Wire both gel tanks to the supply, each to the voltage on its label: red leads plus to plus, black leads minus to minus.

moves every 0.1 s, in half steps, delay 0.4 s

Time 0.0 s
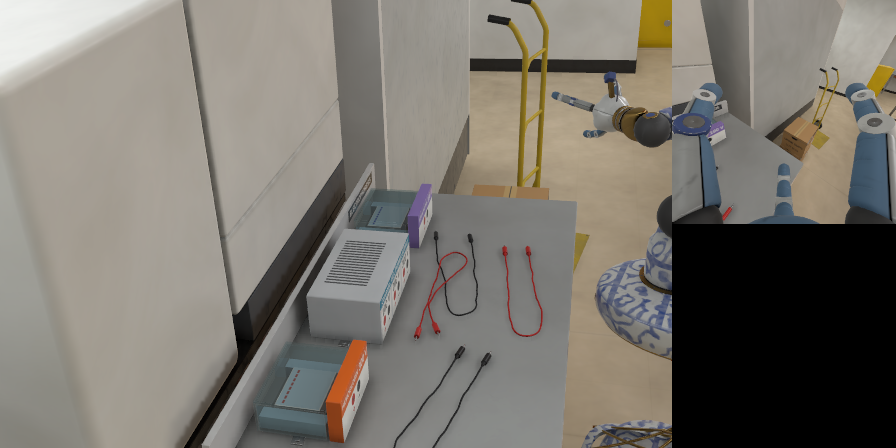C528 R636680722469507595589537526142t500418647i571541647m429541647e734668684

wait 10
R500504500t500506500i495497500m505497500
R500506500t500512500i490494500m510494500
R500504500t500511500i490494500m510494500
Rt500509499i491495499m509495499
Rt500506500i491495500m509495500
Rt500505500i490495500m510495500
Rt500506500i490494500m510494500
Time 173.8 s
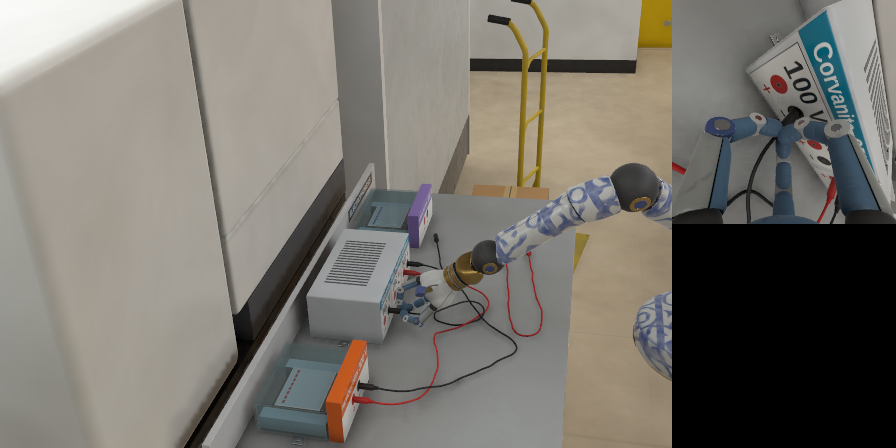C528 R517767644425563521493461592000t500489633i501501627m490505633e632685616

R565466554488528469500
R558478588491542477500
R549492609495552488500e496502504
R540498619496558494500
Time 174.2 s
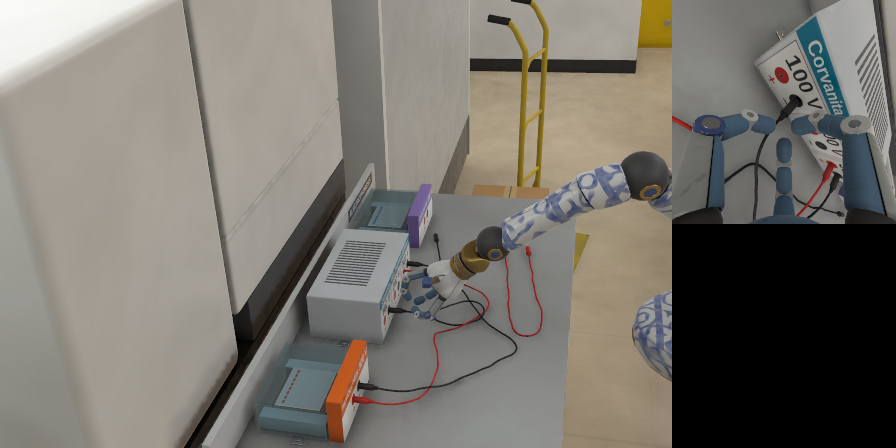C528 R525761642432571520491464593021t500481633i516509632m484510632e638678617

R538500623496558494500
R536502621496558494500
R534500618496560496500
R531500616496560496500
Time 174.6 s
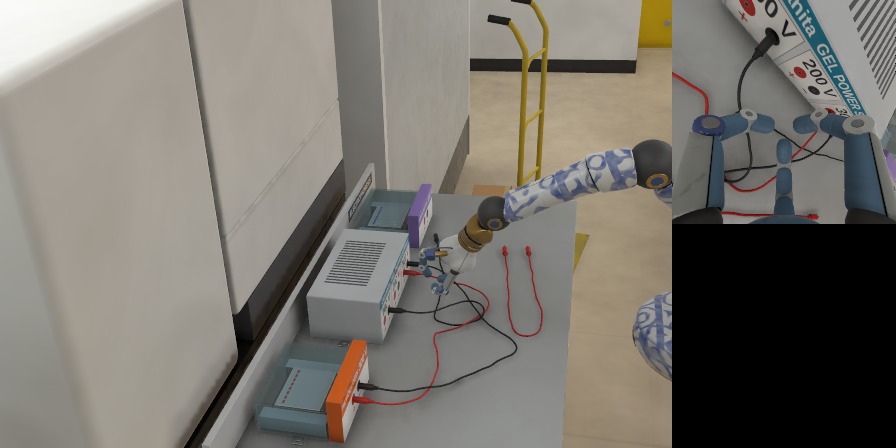C528 R539757659452582531513472595024t500480633i517510632m483510633e641675619

R528504618496558498500
R518516621496552498500
R506528621498544498500
R491538608498532500500
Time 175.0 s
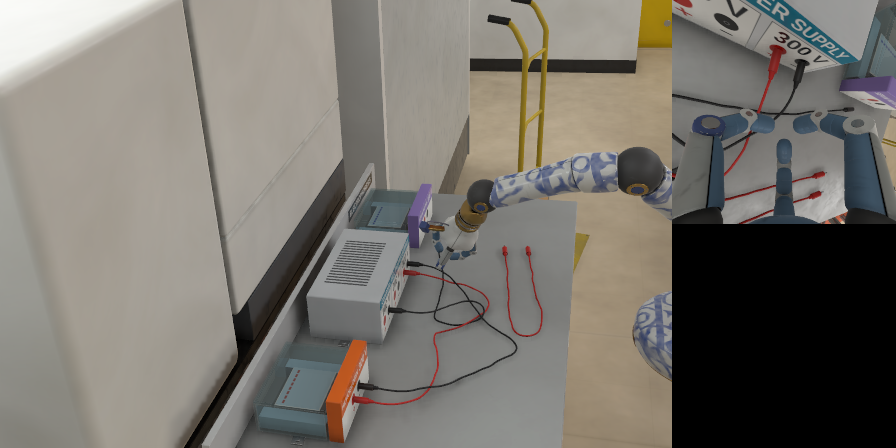C528 R548757686472585545552474581024t500480633i517510632m483510633e635680622

R480542591498522500500
R482536569500514500500
R485526547500506502500
R491510521500502502500
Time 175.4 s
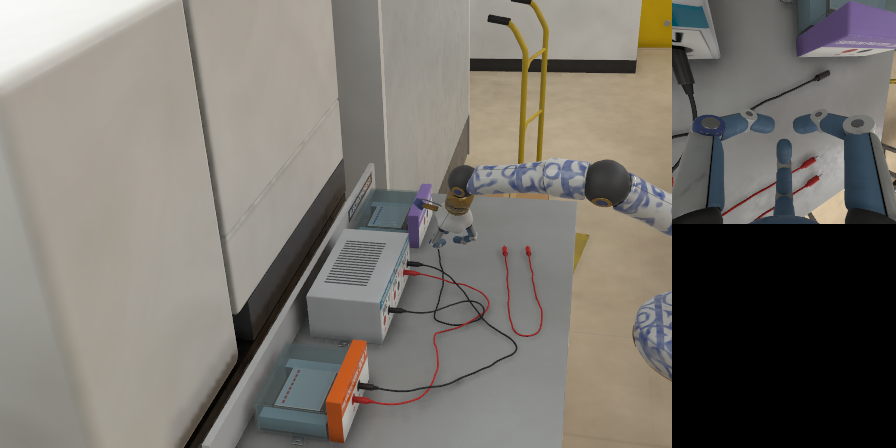C528 R553760713493587550579474555024t500480633i517510632m483510633e623693635

hold
hold
hold
hold
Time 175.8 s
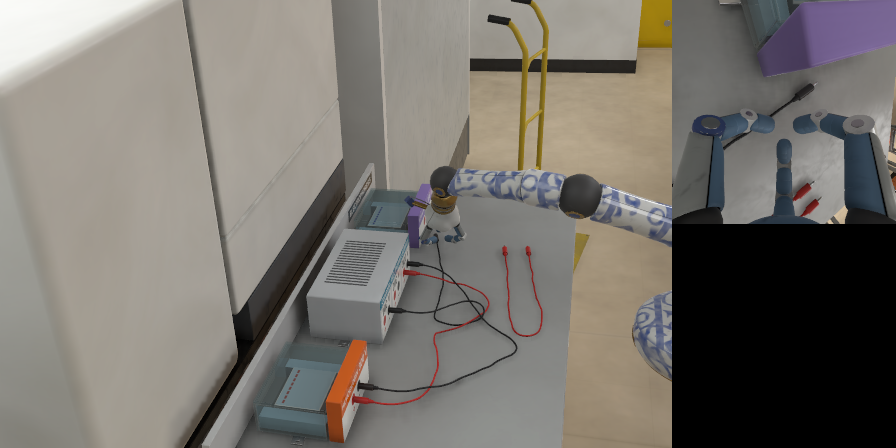C528 R549768728500587549586475545024t500480633i517510632m483510633e616707651

R500514500
R498528500
R496532500498500502500
R498530500
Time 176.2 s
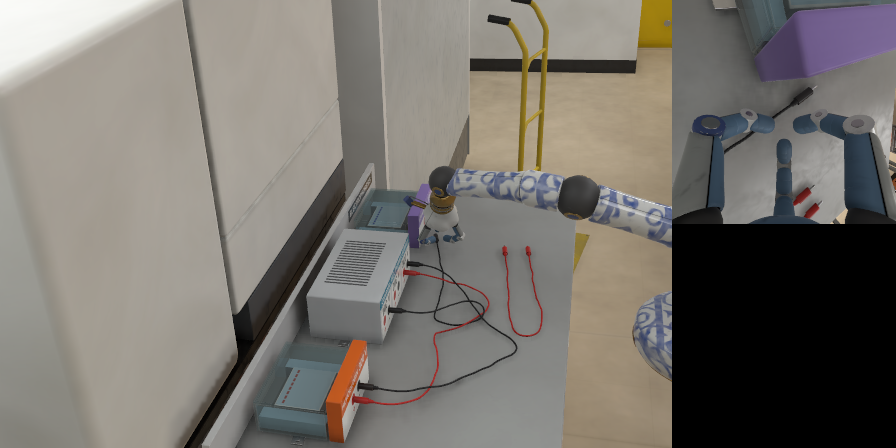C528 R549768729500587549586475545024t500480633i517510632m483510633e616708652

R500524500
R500516498
R502508498
R508502499
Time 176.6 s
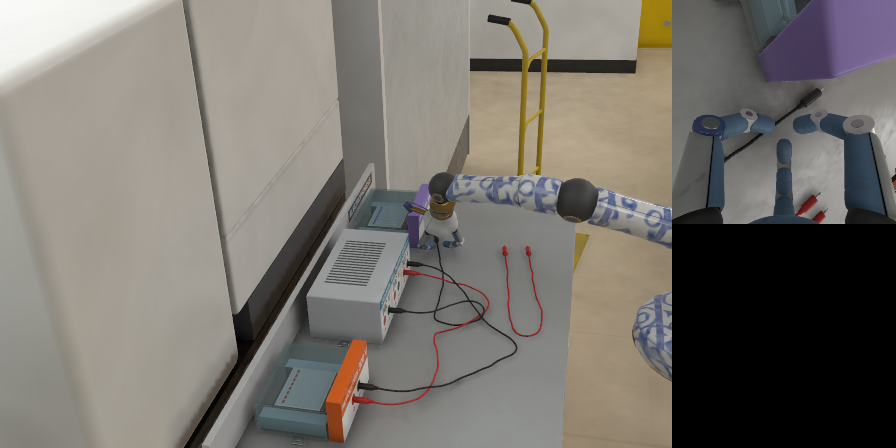C528 R548773729499587549586476545024t500480633i517510632m483510633e616709652

R516502497
R524502496
R532502494
R540502495
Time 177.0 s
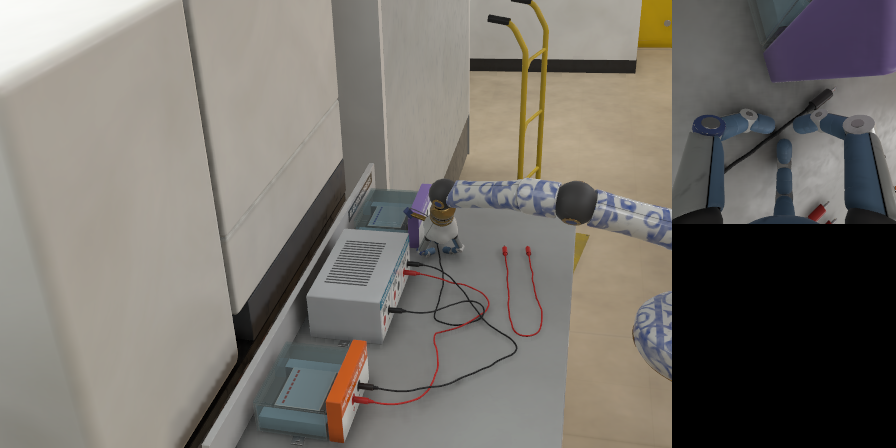C528 R548777729499587548586476545023t500480633i517510632m483510632e615711652

R545500493m498500501
R547500491t500499501
R545502491
R543502493
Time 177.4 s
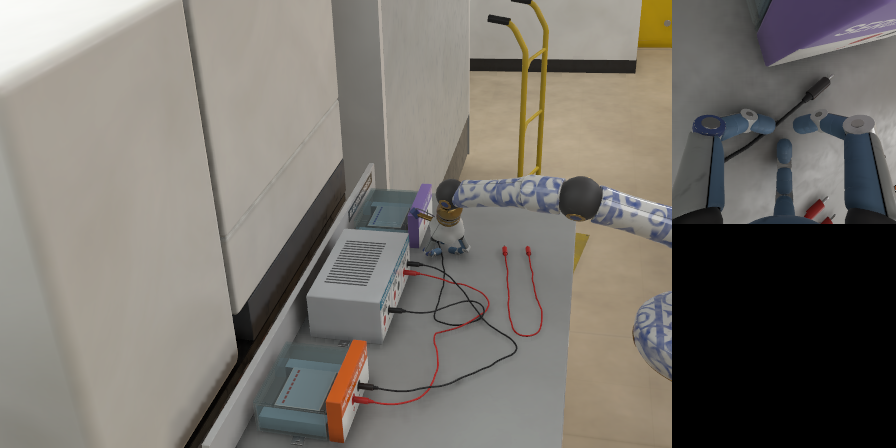C528 R553777728498588548586477545023t500481632i517510632m484510632e617705648

R534502494
R526502496
R518502497t500499501m498500502
R512502499
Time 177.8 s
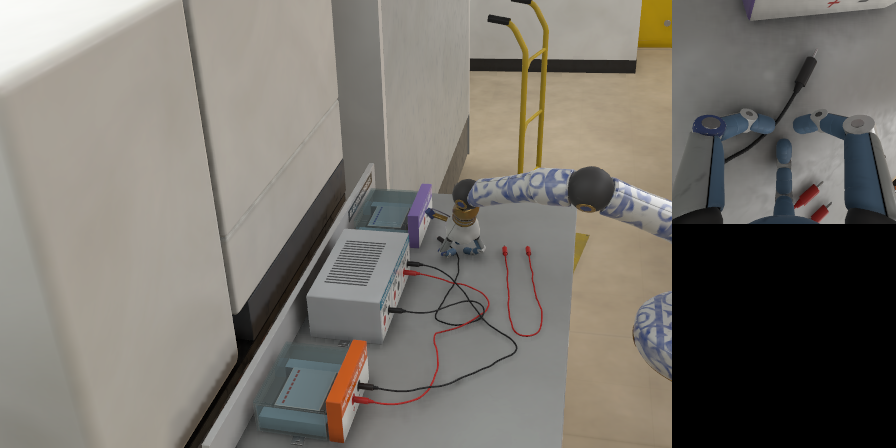C528 R563777726498588548586477545023t500480632i517510632m483510632e620697642

hold
Rm497501501
hold
hold
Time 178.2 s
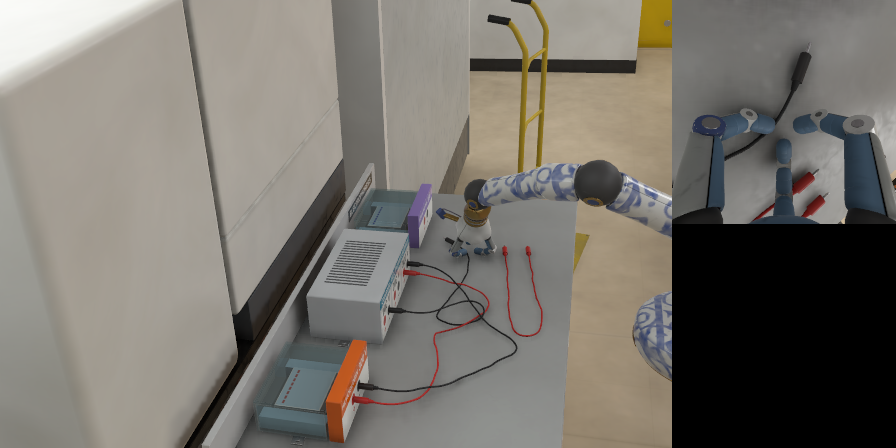C528 R569777725498588548586477545023t500480633i517510632m483510632e622693639

hold
hold
Rm497501502
Rt500499500
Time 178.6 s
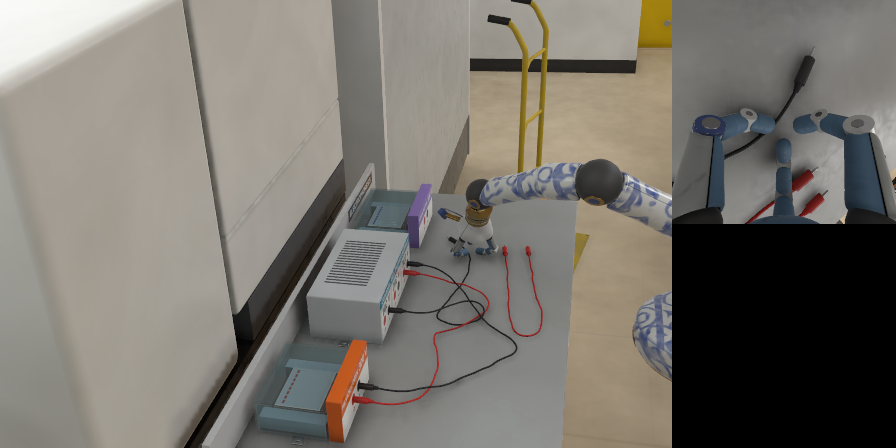C528 R570777725499588548586476545023t500480633i517510632m483509632e623693639

hold
hold
hold
Rm497502502
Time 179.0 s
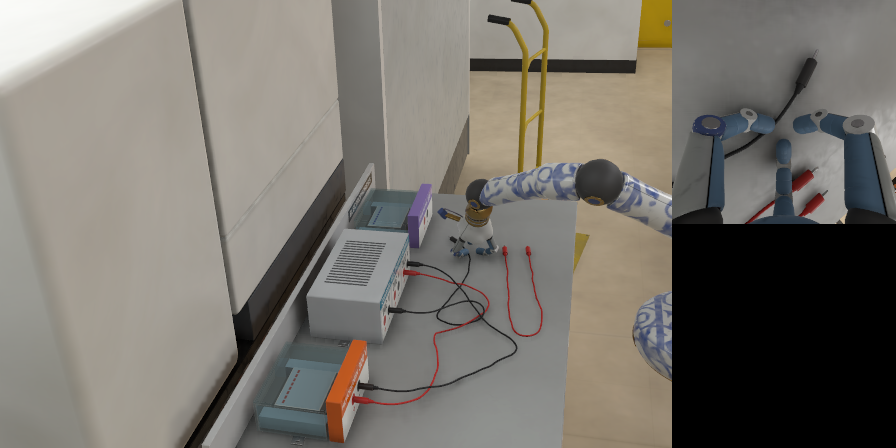C528 R570777725499588548586476545024t500480633i517510632m483510632e623693639

Rt500499501
hold
hold
hold
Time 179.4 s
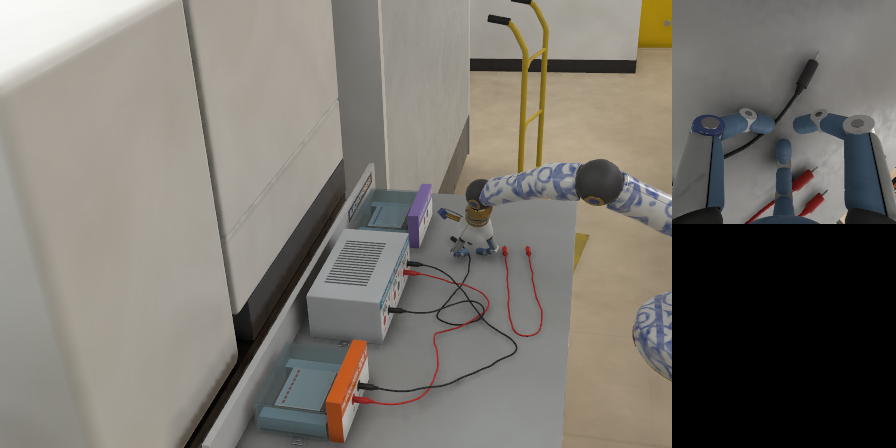C528 R570777725499588548586476545024t500480632i517510632m483510632e623693639

hold
Rt500500501
R498500500
R496488504500496500500
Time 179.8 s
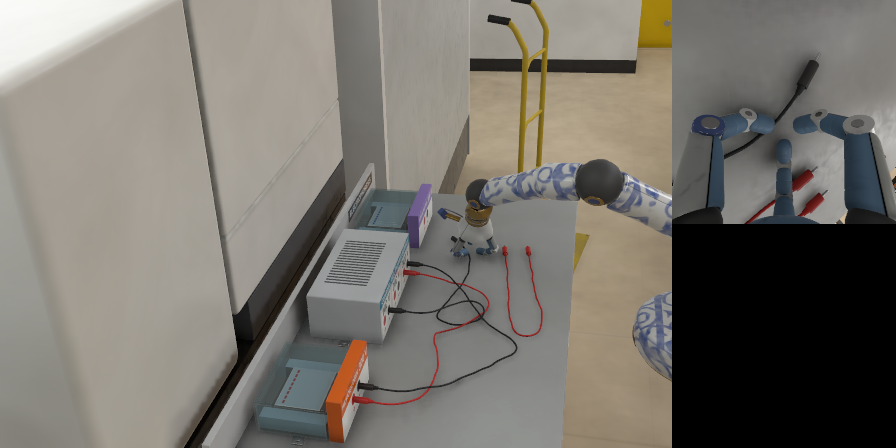C528 R570777725499588548586476545024t500480632i517510632m483510632e623693639

R492474507500490500500m497501502
R487470511500482500500m501499500
R487476517500472500500t500500499m502499499
R487484521498468500500
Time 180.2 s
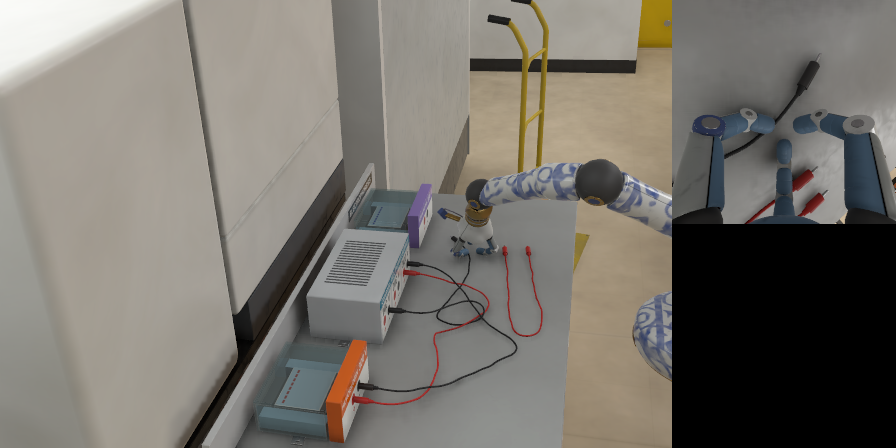C528 R570777725499588548586476545024t500480633i517510632m482511633e623693639

R487490519498466500500
R487492519498466500500
R491492517498468500500
R491492515500472500500
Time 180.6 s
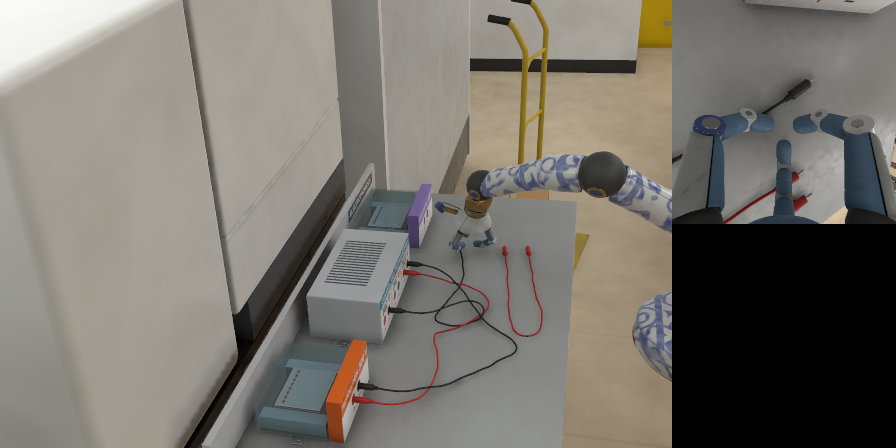C528 R567772727493588547579476557025t500480633i517510632m481511634e625689642

R493494512500478500500
R495496508500488500500
hold
hold
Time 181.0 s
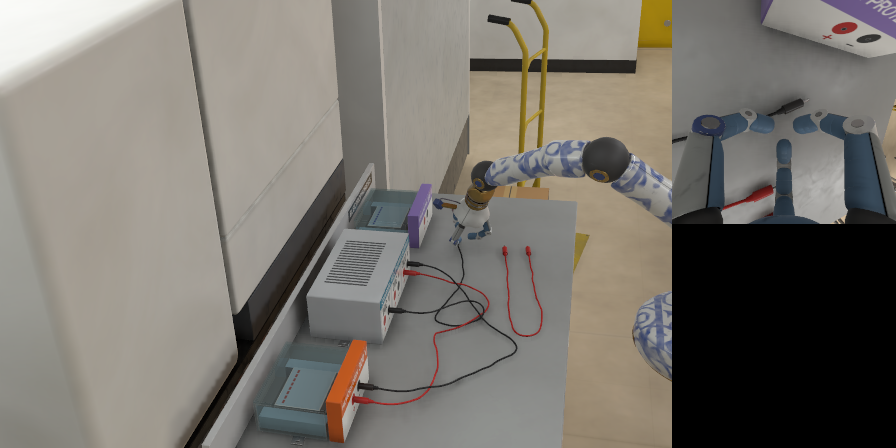C528 R564770731482589543562476575024t500480632i517510632m482510633e629684650

R500504502498508500500
R498506504498516500500
R494506506500522500500
R494506506500526502500
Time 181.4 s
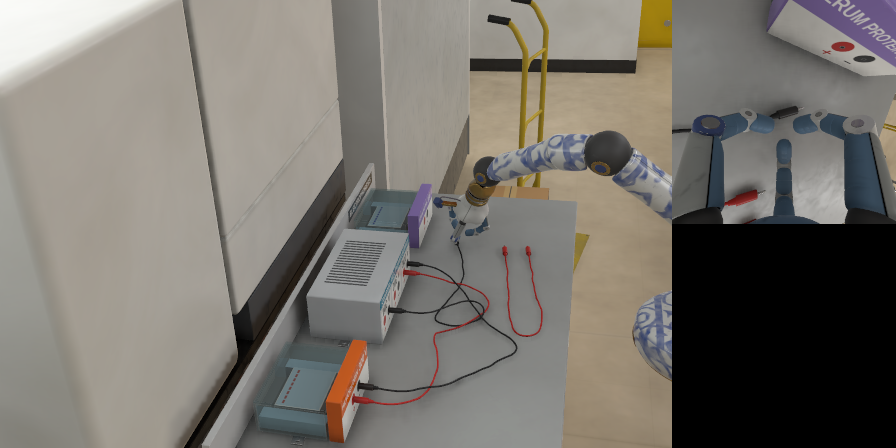C528 R563769733478589541553476581024t500480632i517510632m482510633e631683654

R493508508500528502500
R493512510500530500500
R493514508500528500500
R493516508500524500500
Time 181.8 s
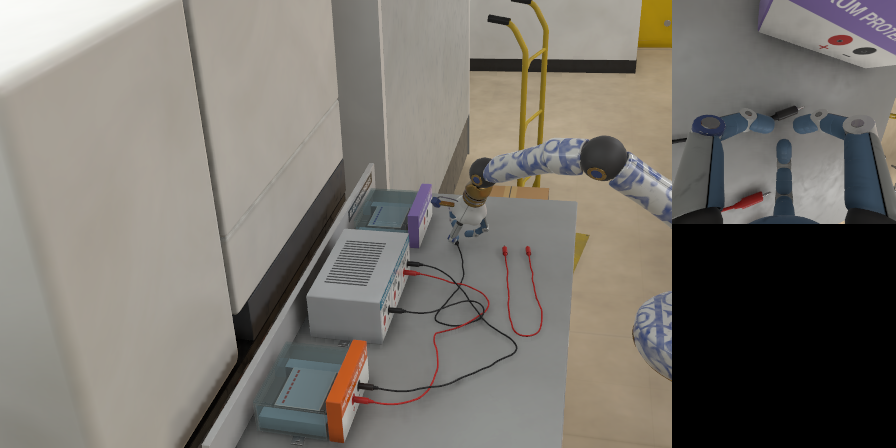C528 R563770734482589542562477575024t500480632i517510632m482510633e628686653

R495518508500518500500
R498522506500510500500
R500520504500504500500
R500514502
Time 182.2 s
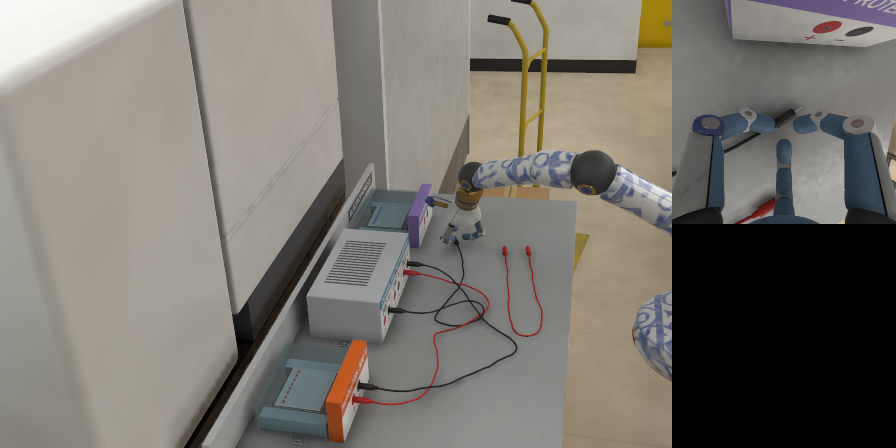C528 R562773736491589545577478560024t500480632i517510632m482510633e623694652

R500506502
hold
Rt500500501
Rm499499501
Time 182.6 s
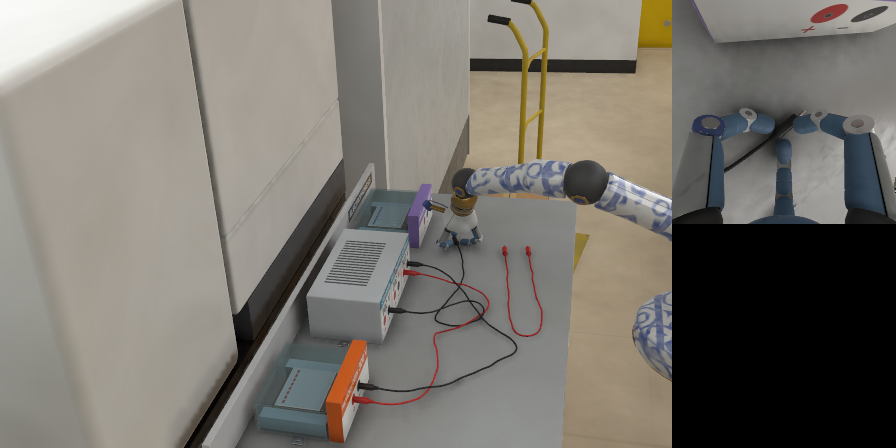C528 R561777737495589545582477553024t500480632i517510632m482510633e620699653

Ri500500501
R500506504
R500506506
Ri501500501
Rm498499501
Rt500499501i501501501
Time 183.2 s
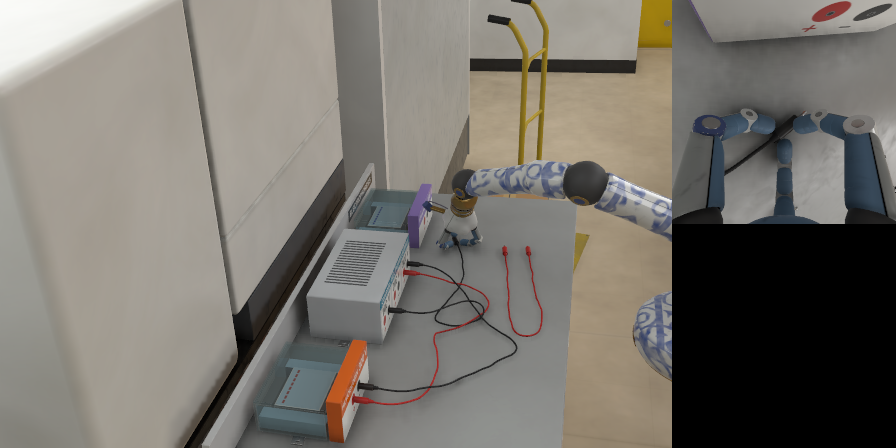C528 R561777737495589545582478553023t500481632i517510632m483510632e620700653

Ri501501501
hold
hold
Rm497500502
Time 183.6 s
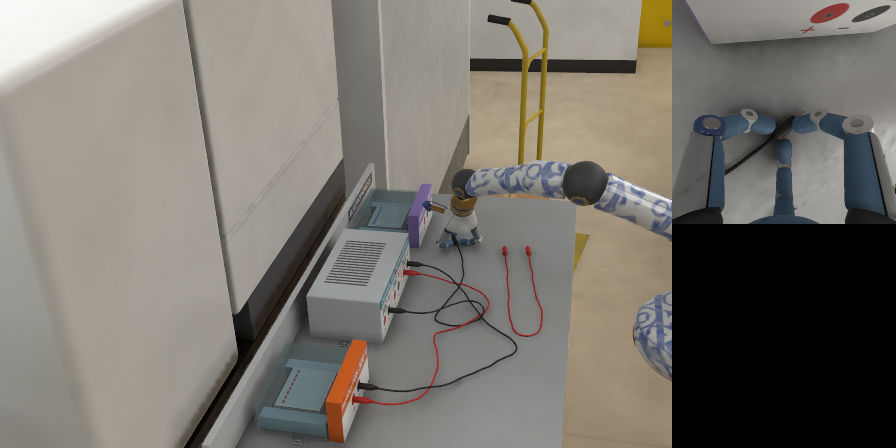C528 R561777738495589545582478553023t500481632i517509632m484510632e620700654

Rt500502501i497499500m501499501
R500506504t500504501i495497500m503498501
R500508504t500504500
Rt500504500i495497500m504498500
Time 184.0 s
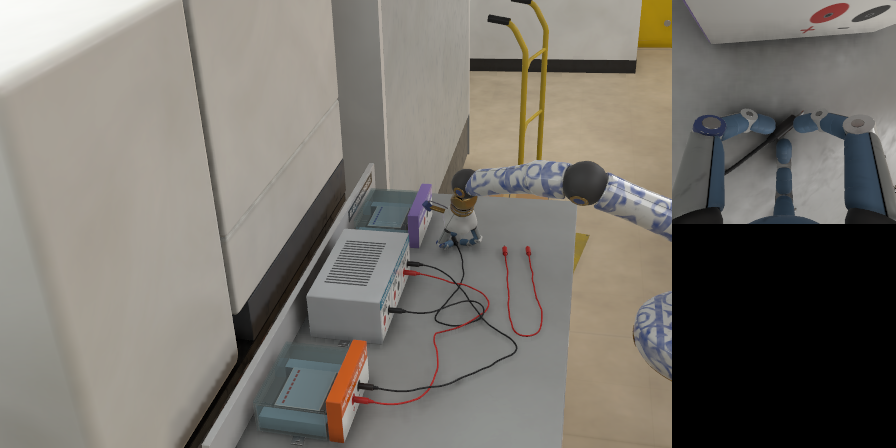C528 R561777738495589545582478553023t500481632i518510633m483510632e620700654

R502510500t500499500m504498500
R502510502t500500499i499500500m501500500
Rt500503498i496498498m503498497
R500512500t500507496i493496496m507496494
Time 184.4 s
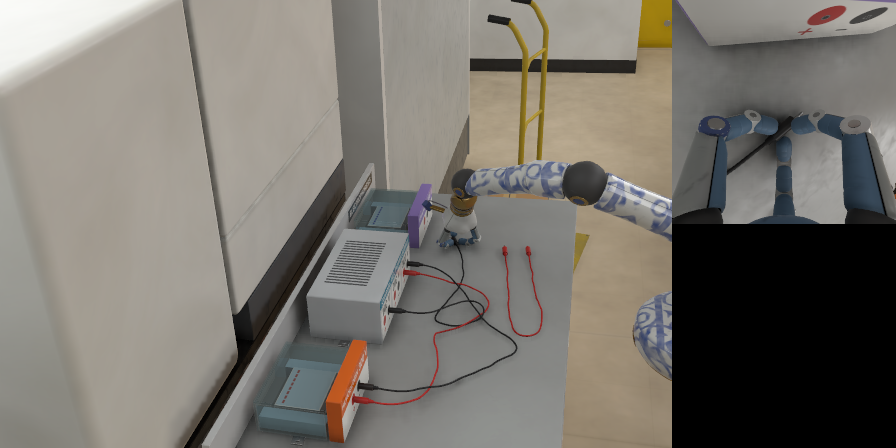C528 R561777738495589546582478553017t500484633i515509632m486508633e620700654

Rt500508496i490494495m509494493
R500510500i492495497
R502510502i494497499m509493493
R502510502t500507496i498498502m509492493
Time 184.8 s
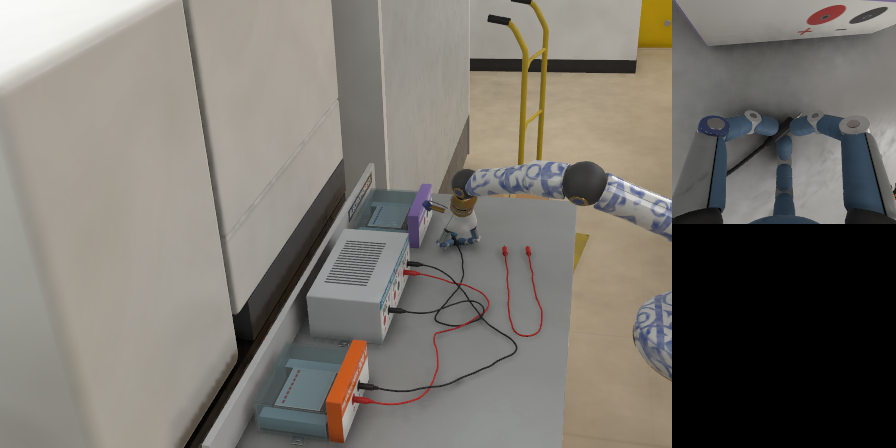C528 R561778738495589546582478552013t500485632i514508630m489507632e620700654

Ri500500504m509491493
Rm509491492
hold
Rt500507495i501501505m509490491
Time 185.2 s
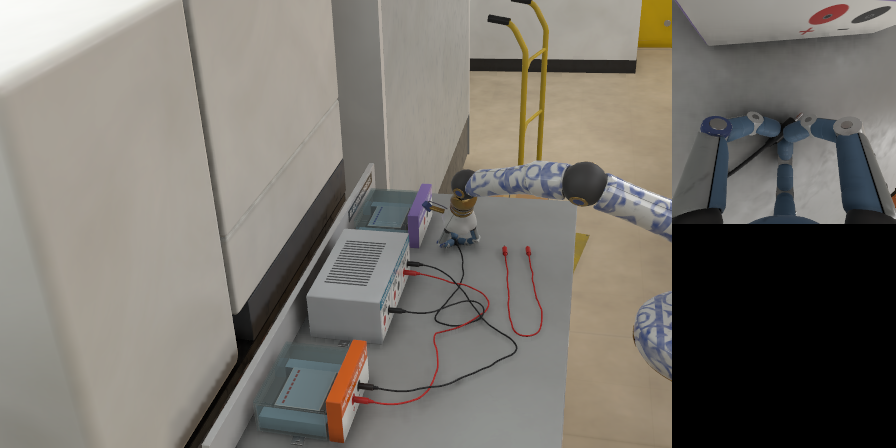C528 R561778738495589546582478553007t500487631i507504626m490508632e620701654

hold
Ri502501506m508489491
R502500502
R502486502i503502507
R500468502
R500454500t500507495m508490491
R500454500t500506495i503502503m506492492
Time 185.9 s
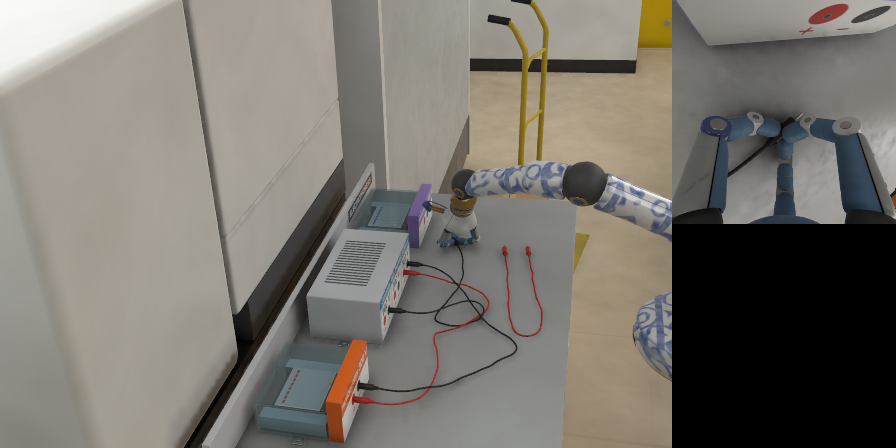C528 R561778738495589546582478553006t500487632i507504626m490508632e620701654

R500462500
R500478502m507492492
hold
hold
